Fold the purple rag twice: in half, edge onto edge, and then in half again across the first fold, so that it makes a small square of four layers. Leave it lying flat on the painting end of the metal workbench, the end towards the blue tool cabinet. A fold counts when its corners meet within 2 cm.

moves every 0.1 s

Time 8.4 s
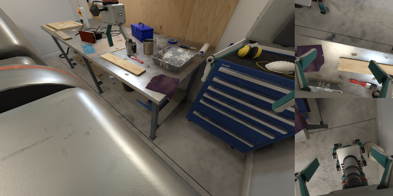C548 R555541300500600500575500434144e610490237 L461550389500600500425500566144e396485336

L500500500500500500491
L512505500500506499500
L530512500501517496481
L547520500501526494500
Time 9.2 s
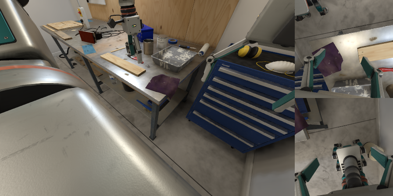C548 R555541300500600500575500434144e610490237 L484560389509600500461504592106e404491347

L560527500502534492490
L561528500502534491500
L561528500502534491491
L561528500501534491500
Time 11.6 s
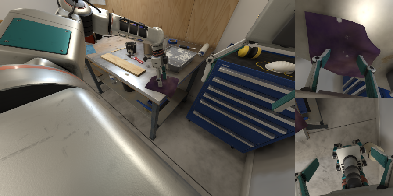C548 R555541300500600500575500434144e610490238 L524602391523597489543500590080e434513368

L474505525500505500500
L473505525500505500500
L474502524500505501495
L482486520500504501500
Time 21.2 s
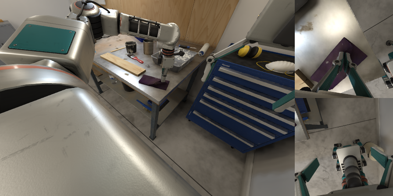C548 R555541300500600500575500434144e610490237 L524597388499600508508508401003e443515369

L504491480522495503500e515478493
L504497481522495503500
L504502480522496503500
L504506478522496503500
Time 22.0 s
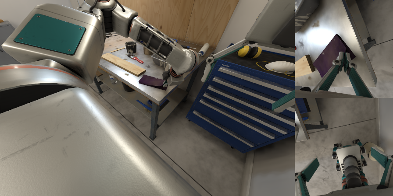C548 R555541300500600500575500434144e610490237 L527597375490584553514554417007e460511366

hold
L501498497
L502488491499498499500e500500500
L504477486497494498504e501501500
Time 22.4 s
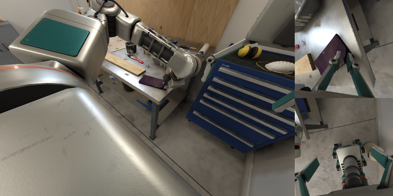C548 R555541300500600500575500434144e610490237 L527597374489582557515558420017e462513367

L505474489494485495500e498497500
L504479497490476492500e498495499
L504487507487469490503e496494499
L504493513486465489505e495497500
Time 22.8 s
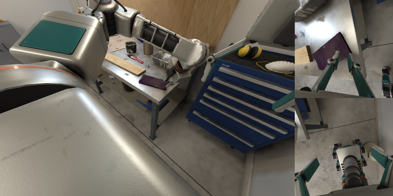C548 R555541300500600500575500434144e610490237 L529589372485587546536549420024e461512366

L504495515485464488500e493499501
L503496516485464488503e491501502
L502497516485464488500e488503503
L502500517486465488500
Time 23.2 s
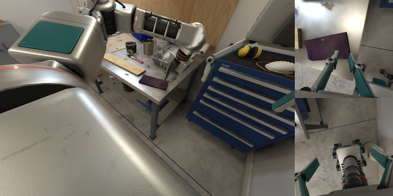C548 R555541300500600500575500434144e610490238 L530588377482595525570530435029e458512367

L502506516487467489500e489501502
L501512514488471490500e490504503
L500511509492479493500e494503502
L500508505496489496503e496504502
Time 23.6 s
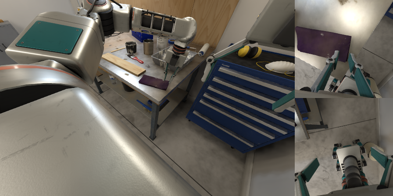C548 R555541300500600500575500434144e610490238 L530591381488599506590514459029e455513368

Le497499500
hold
L500500500500500500500
L500501501
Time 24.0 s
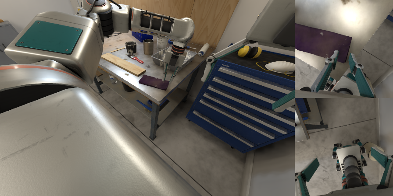C548 R555541300500600500575500434144e610490238 L530591381489599505592512462032e455513368

hold
hold
hold
L499514499500501500500
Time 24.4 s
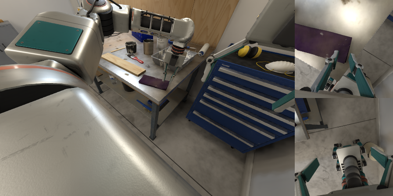C548 R555541300500600500575500434144e610490238 L530592382489599505592512462032e455513368

L499527498500503500500
L498533498e502511503
L499527499e503505501
L500516500
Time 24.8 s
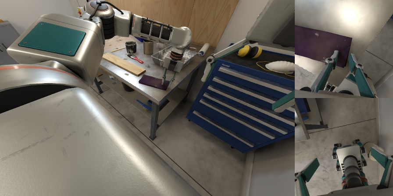C548 R555541300500600500575500434144e610490237 L530600381489599505591512460032e455516368

L500508500
hold
hold
hold
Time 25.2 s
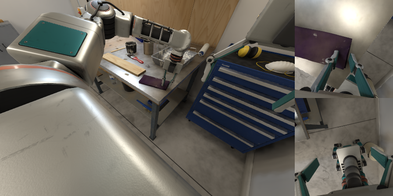C548 R555541300500600500575500434144e610490238 L530601381489599505591512460032e456516368

L500503500500500500490
L500503500500500500490
L500503500500500500490
hold
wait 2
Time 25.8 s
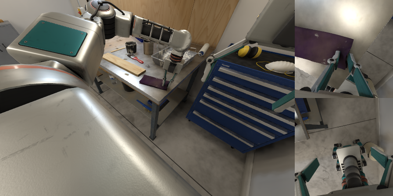C548 R555541300500600500575500434144e610490238 L530601381489599505591513460022e456515368

L500503499500500500490
L500503499499500500490
L500503499499500499493
L500503500499500499493
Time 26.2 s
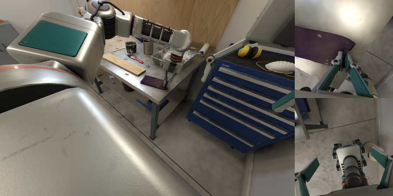C548 R555541300500600500575500434144e610490238 L530601381489599505591512460007e456515368

hold
L499503500500500500500
hold
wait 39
L492488503497500493500
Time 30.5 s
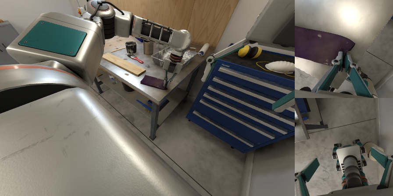C548 R555541300500600500575500434144e610490238 L530601381489599505591512460007e456515369

Re500500500 L484473507493500487500e452490500
L474463511491500480500e431487498
L469461513490500478500e424486493
L465466514489500477500e422497491
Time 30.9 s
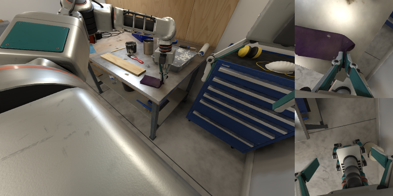C548 R555541300500600500575500434144e610490237 L522591384509600497591491459006e439512368

L462473516489500477500
L459481518489500477500
L458488518489500477500
L458498518489500477500e436533483
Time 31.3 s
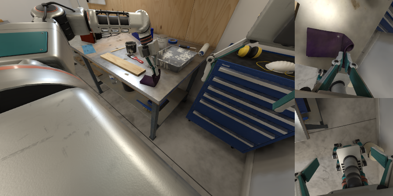C548 R555540300500600500575500434144e610490237 L510584389534593485585463462006e414517364

L458508519490500478500
L459518518490500479500
L461524517491500481500e461529484
L466528515492500483500e472523487
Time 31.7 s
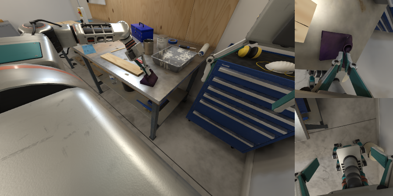C548 R555541300500600500575500434144e610490237 L497590395553581476574442467006e398528359

L472528512494500487500e481515491
L482521508496500491500e490508495
L491512505
L497505502
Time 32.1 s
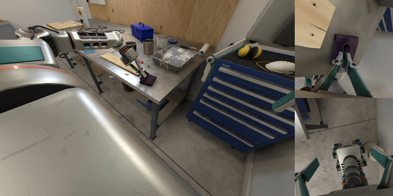C548 R555541300500600500575500434144e610490237 L491596397561574472568433470006e393532356

hold
hold
hold
L502500499
L504500498500500500514
